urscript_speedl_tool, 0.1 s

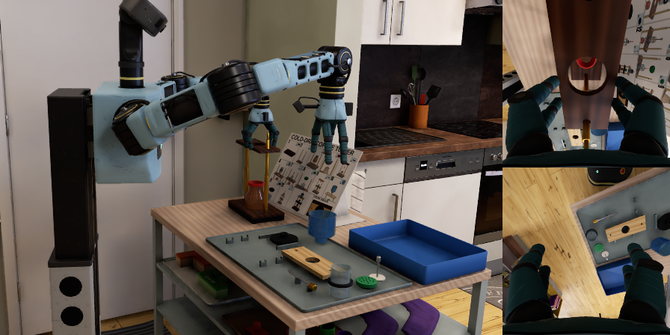R 193 296 1411, 0 100 0, -16 0 99, 112, tips 19 -66 131, 19 66 131, -19 66 131, -19 -66 131. L 42 418 2119, 0 100 1, 91 0 42, 74, tips 18 47 131, 19 -44 131, -19 -44 131, -19 47 131. Base. Camera 1509, 1 23 97, 100 -3 0

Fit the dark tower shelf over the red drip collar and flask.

speedl(in_tool([0.000, 0.000, 0.000, 0.00, 0.00, 0.00]), a=5) # right
rq_move(0) # right
set_thumb([0.000, 0.000, 0.000]) # right
set_index([0.000, 0.000, 0.000]) # right
set_middle([0.000, 0.000, 0.000]) # right
set_ring([0.000, 0.000, 0.000]) # right
speedl(in_tool([0.004, 0.002, 0.154, 0.00, 0.00, 0.00]), a=5) # left
rq_move(119) # left
set_thumb([0.000, 0.000, 0.000]) # left
set_index([0.000, 0.000, 0.000]) # left
set_middle([0.000, 0.000, 0.000]) # left
set_ring([0.000, 0.000, 0.000]) # left
set_base([0.000, 0.000, 0.00])
